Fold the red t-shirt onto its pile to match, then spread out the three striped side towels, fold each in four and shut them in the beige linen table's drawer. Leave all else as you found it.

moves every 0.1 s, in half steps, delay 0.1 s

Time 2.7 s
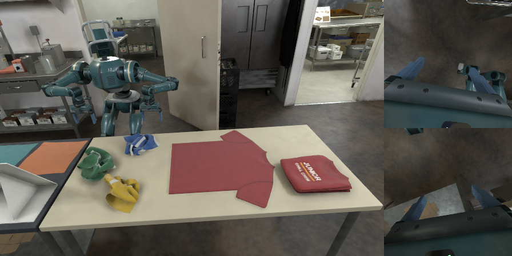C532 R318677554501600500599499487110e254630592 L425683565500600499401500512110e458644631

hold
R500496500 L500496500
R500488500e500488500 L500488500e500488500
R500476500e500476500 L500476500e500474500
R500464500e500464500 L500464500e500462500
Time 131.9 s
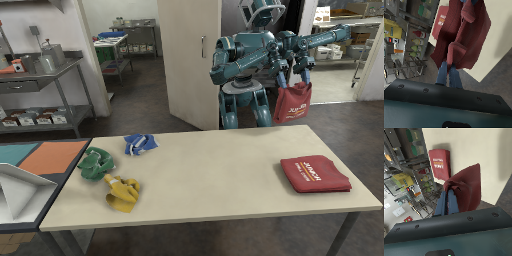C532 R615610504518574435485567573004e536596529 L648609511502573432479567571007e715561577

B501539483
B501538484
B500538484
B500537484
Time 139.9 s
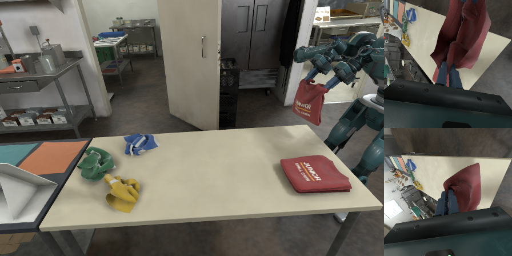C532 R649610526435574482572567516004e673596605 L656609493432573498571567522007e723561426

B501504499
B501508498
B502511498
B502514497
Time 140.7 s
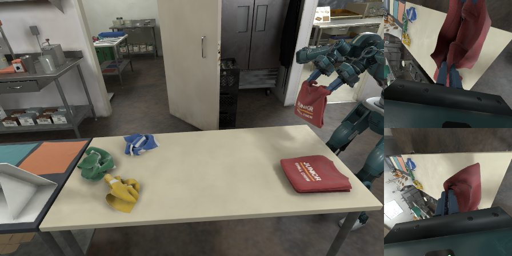C532 R649610517435574483573567514004e675596596 L656609484432573499571567520007e721561416

B505528494
B505530493
B505532492
B505533492
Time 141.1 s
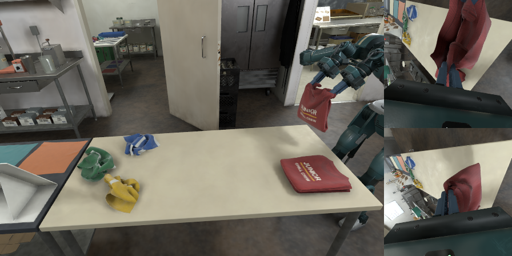C532 R650610508435574484573567513004e677596585 L656609475432573500572567519007e720561404

B506535492
B506537492
B506538491
B507539491
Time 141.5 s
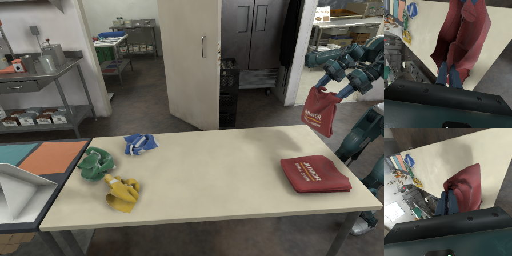C532 R650610495434574486573567511004e679596571 L655609462432573502572567517007e717561390

B507539491
B507540491
B507540491
B507540491
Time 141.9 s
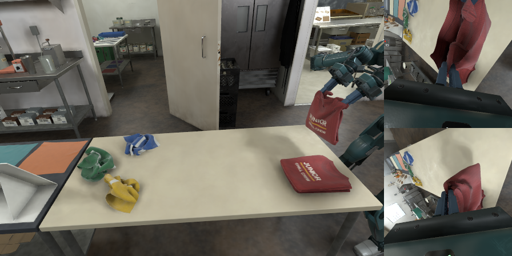C532 R650610480434574488574567509004e681596556 L654609447432573504573567515007e714561374

B506539491
B506538491
B506537491
B506536491
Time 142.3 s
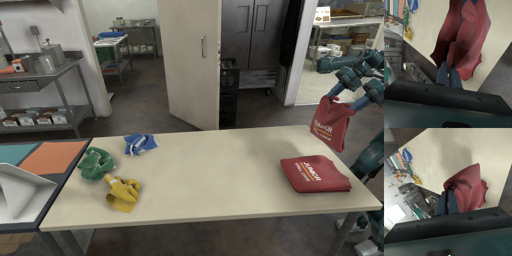C532 R649610466434574490574567507004e683596542 L653609433432573506573567513007e711561359

B506535492
B506533492
B505532493
B505529493
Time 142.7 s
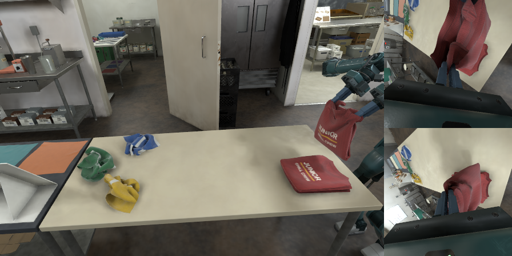C532 R648610454433574491574567505004e684596530 L651609421432573507573567511007e707561346

B504527494
B504524494
B504522495
B503519495
